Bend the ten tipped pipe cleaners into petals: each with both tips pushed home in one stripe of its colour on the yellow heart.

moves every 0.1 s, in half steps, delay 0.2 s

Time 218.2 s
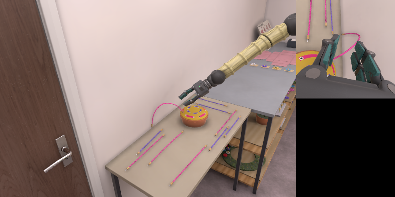C528 R541667547416554492457445572040e690571562

hold
hold
hold
hold
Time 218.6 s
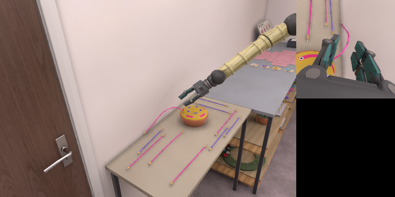C528 R541667547416554492457445572040e690571562

hold
hold
hold
hold
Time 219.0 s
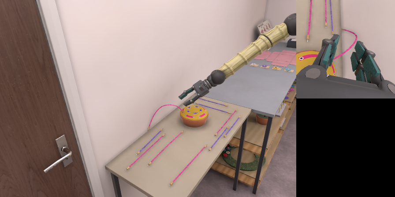C528 R541667547416554492457445572040e690571562

hold
hold
hold
hold
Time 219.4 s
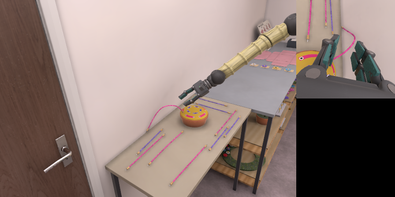C528 R541667547416554492457445572040e690571562

hold
hold
hold
hold
